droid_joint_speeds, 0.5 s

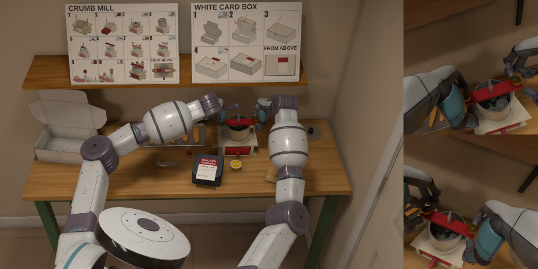R joints 115 16 -41 50 62 -76 5, 1047 -98 992, -6 25 -97, 94 35 4, 21, tips 24 30 133, 25 89 135, 9 55 93. L joints 129 23 -81 74 54 -78 82, 998 37 993, 15 -22 -96, -90 -43 -4, 21, tips 24 -30 133, 25 -89 136, 9 -55 93. Torso joints 283. Base. Camera -401 -335 2303, 69 23 -69, 32 -95 1

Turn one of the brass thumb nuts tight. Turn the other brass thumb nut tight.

[0.13, -0.16, 0.01, -0.39, -0.01, 0.09, -0.18, 0.83, 0.000, 0.000, 0.000, 0.000, -0.001, 0.002, 0.000, 0.000, 0.000, 0.00, -0.05, 0.01, -0.20, 0.01, 0.08, -0.12, 0.84, 0.000, 0.000, 0.000, 0.002, 0.002, -0.001, 0.000, 0.000, 0.000, 0.000, 0.000, -0.001, -0.004]
